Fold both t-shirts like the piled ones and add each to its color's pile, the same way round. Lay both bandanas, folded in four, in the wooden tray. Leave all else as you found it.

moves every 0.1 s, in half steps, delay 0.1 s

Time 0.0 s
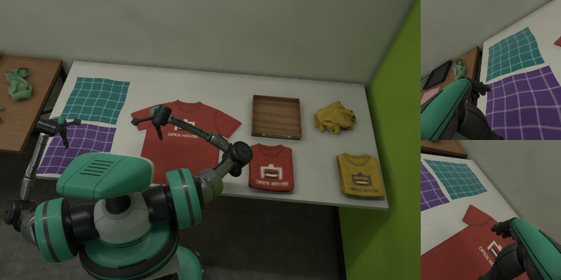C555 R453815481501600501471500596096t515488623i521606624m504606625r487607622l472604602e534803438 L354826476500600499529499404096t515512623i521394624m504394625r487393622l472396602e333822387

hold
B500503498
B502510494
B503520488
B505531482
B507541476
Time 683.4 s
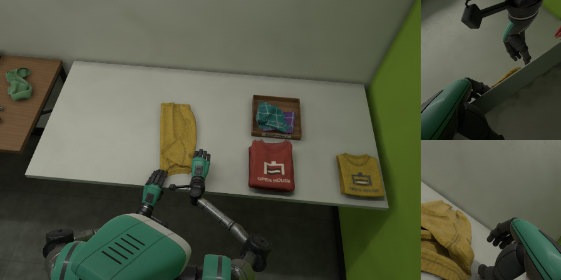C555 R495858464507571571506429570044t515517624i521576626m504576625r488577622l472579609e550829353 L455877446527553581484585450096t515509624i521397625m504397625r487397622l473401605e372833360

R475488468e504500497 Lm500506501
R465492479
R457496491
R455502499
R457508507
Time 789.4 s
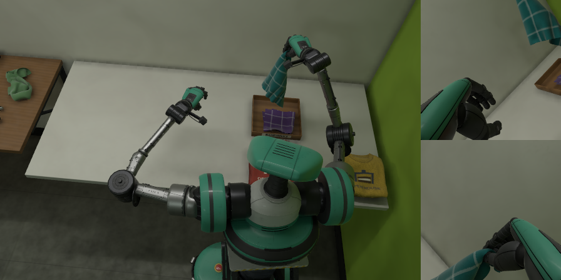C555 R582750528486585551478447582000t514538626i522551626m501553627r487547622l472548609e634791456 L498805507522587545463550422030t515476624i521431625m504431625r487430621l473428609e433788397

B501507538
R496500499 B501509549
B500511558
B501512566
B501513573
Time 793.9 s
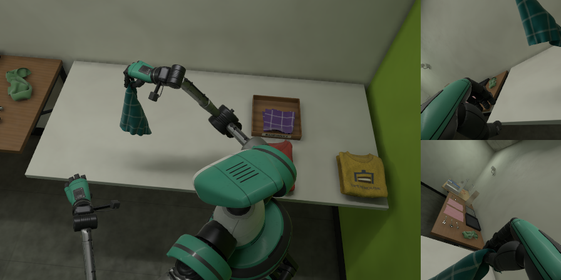C555 R433750480452585523423447536000t514539626i522551626m501553627r487547622l472548609e521791473 L394805402480587546535550421030t515476624i521431625m504431625r487430621l473428609e437788281

hold
hold
hold
hold
hold
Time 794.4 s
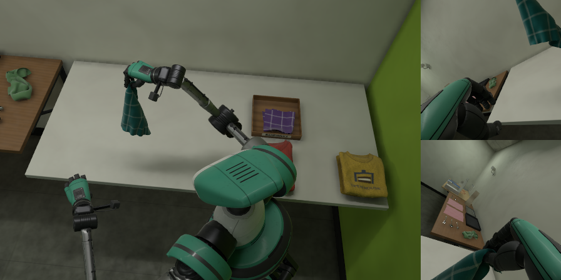C555 R433750480452585523423447536000t514539626i522551626m501553627r487547622l472548609e521791473 L394805402480587546535550421030t515476624i521431625m504431625r487430621l473428609e437788281

hold
hold
hold
hold
hold
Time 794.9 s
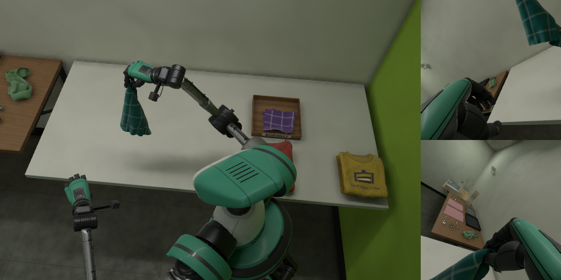C555 R433750480452585523423447536000t514539626i522551626m501553627r487547622l472548609e521791473 L394805403480587546535550421030t515476624i521431625m504431625r487430621l473428609e437788281

hold
R497496496500502500500 L500500500501496494500t500502500i500498500m500497500r500498500l500497500
R492494493500504500500 L500502500501494485500t500508500i500492500m500492500r500492500l500492500
R485490489500508500500 L500502502501490477500t500513500i500487500m500487500r500487500l500490500
R481488486500510500500 L501502504503486473500t501514500i500486500m500486500r500486500l500487500
R478486484500510500500 L503504504506484470500
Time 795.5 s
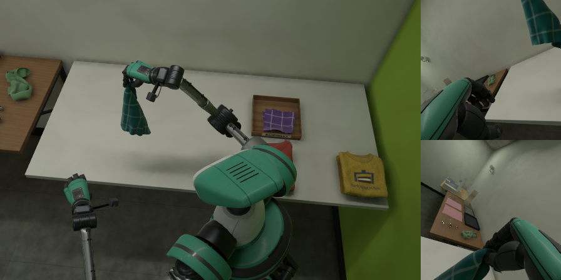C555 R432749479452585524424447538000t514539626i522551626m501553627r487547622l472548609e519790473 L394805403486588546543547423045t514483624i521423625m504423626r487422621l473421610e436789282

R480486484500510500500 L503506505508484468500t500505500
R482488483500510500500 L506506507508484468500
R482488483502510500500 L508506509510484469500
R480488484502510500500 L510506508512482471500l500499500
R482486483500510500500 L510506508513482473500
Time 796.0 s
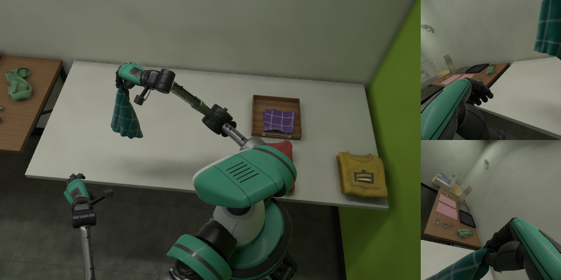C555 R426746476455585528428447545000t514539626i522551626m501553627r487547622l472548609e514785469 L396806405503586550565537433064t515493624i521414625m504414625r487413621l473412609e435790284

R483488485500510500500 L510506508515482472500
R483488485500510500500 L510506510515482472500
R482490483500510500500 L513506512517482474500
R485488485500510500500e489474488 L515506511519482476500
R485490485500510500500e494466493 L514508509520482477500
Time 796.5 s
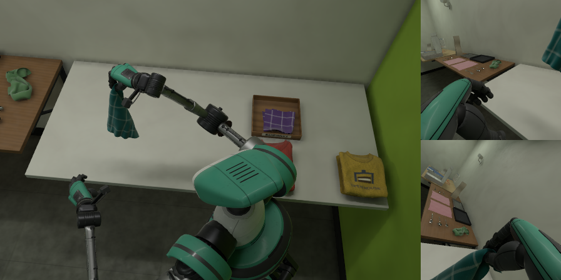C555 R422743472457585532432447551000t514539626i522551626m501553627r487547622l472548609e509779465 L399808408514577562582526449064t515493624i521414625m504414625r487413621l473412609e435792284

R485488485500510500500e494466491 L515508511520482477500
R485490485500510500500e491470488 L515508511522482477500
R485488485500510500500e491470486 L515506513522482479500
R485488485500510500500e493472485 L515508511522480479500
R485490485500510500500e490474482 L517510513523480481500
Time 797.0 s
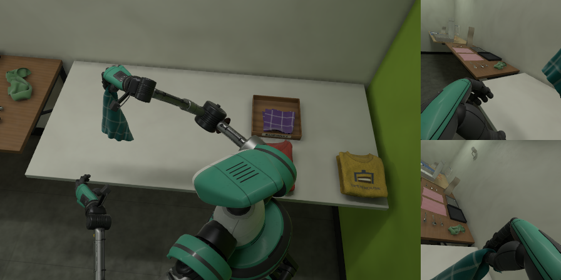C555 R418740469461585535437447557000t514539626i522551626m501553627r487547622l472548609e507772462 L403809411516561578593517468064t515493624i521414625m504414625r487413621l473412609e437795283

R487490484500510502500e488478480 L519508514525480483500
R487490484500510502500e488478480 L522510516525480483500
R487490484502510500500e484480475 L522510518525480483500e503544516
R485492485502510500500e484480471 L521510520525478484500e506552521
R485490485500510500500 L523506524528478486500e510560529
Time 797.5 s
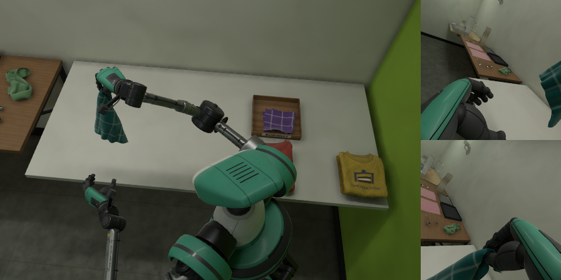C555 R414738465464585539442447562000t514539626i522551626m501553627r487547622l472548609e504766457 L407811415509542591599506487064t515493624i521414625m504414625r487413621l473412609e438803285

R487490484500510500500 L525510523528478488500
R487492484500510500500 L528510525527478490500
R487492484500510500500 L528508527527478490500
R487492484500510500500 L528508527529478490500e542590555
R487490484500510500500e493472469 L530510528529478492500e560598563
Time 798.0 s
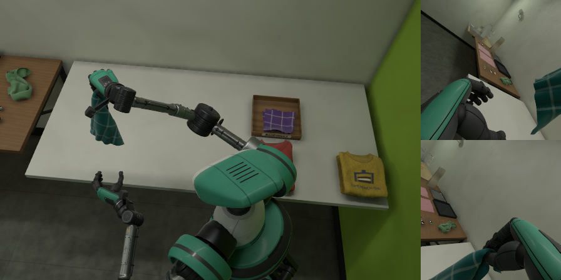C555 R410736461468585542448447567000t514539625i522551626m501553627r487547622l472548609e501761449 L413812422494519598600496507064t515493624i521414625m504414625r487413621l473412609e442821294

R487490484500510500500e495470468 L530510528527478492500e578600570
R488490484500510500500e495472466 L531508530527476494500e589594575
R488492484500510502500e495474464 L531510530527476494500e598582578
R488492484500510502500e494474462 L533510532528476496500e604568578
R489492486500508500500e496476460 L528510529524478497500e599552571
